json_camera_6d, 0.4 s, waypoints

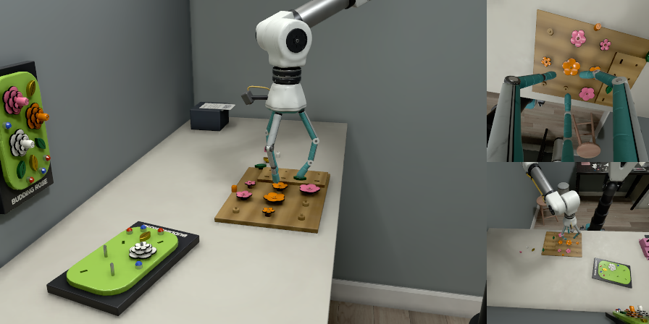R 90 24 1061, 0 94 35, 52 -30 80, 56, tips 0 -35 200, 30 17 200, -30 17 200. Base. Camera 1260, -1 -94 -35
{"arm": {"position": [0.090, 0.024, 1.061], "rotation": [-0.852, -0.180, 0.492, 0.524, -0.296, 0.799], "gripper": 0.056, "thumb": [0.000, -0.035, 0.200], "index": [0.030, 0.017, 0.200], "middle": [-0.030, 0.017, 0.200]}, "base": [0.000, 0.000, 0.000]}

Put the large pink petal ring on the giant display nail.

{"arm": {"position": [0.159, 0.022, 1.126], "rotation": [-0.905, -0.145, 0.400, 0.425, -0.319, 0.847], "gripper": 0.056, "thumb": [0.000, -0.035, 0.200], "index": [0.030, 0.017, 0.200], "middle": [-0.030, 0.017, 0.200]}, "base": [0.000, 0.000, 0.000]}
